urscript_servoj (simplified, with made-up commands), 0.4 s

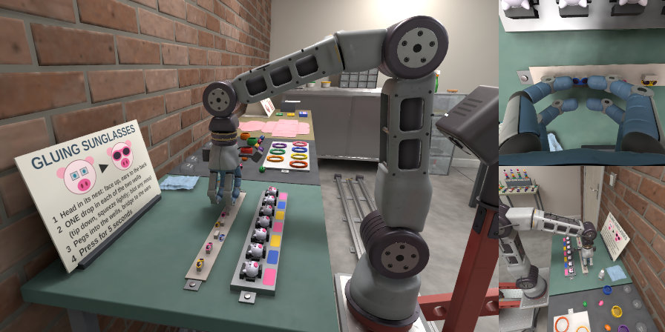R joints -1 0 112 0 69 -89, 693 9 12, -1 0 -100, 0 100 0, 18, tips 18 -19 130, 18 16 130, -18 14 129, -18 -14 129. Torso joints 60. Camera 522 652 332, 17 -93 -32, -98 -18 1
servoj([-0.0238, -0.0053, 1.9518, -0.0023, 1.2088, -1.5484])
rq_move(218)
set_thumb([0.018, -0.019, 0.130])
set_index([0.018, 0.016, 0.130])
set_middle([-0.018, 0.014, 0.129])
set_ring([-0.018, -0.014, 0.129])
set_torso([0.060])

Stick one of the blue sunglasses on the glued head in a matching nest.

servoj([-0.0235, -0.1355, 2.0087, -0.0060, 1.2493, -1.5479])
rq_move(248)
set_thumb([0.018, -0.014, 0.128])
set_index([0.018, 0.010, 0.128])
set_middle([-0.018, 0.010, 0.128])
set_ring([-0.018, -0.010, 0.128])
